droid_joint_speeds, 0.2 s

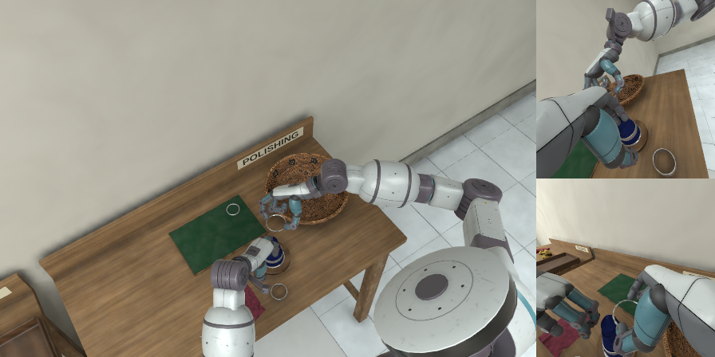R joints 61 51 -49 111 76 -49 37, 666 -84 167, -19 59 -78, 94 33 2, 34, tips 24 21 139, 23 96 140, 9 55 79. L joints 42 25 -25 120 58 -82 -12, 580 19 137, -1 -20 -98, -50 85 -17, 62, tips 22 -18 153, 30 -100 155, 6 -100 154. Torso joints 504. Base. Camera -5 421 1619, 46 -34 -82, -63 -78 -4

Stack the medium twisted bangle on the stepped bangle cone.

[-0.12, 0.19, 0.04, 0.35, -0.44, 0.07, 0.71, 0.84, 0.000, 0.000, 0.000, 0.000, 0.000, 0.000, 0.000, 0.000, 0.000, -0.26, 0.18, 0.13, -0.18, 0.65, 0.20, -0.86, 0.45, 0.000, 0.000, 0.000, 0.000, 0.000, 0.000, 0.000, 0.000, 0.000, 0.001, 0.000, 0.000, 0.00]
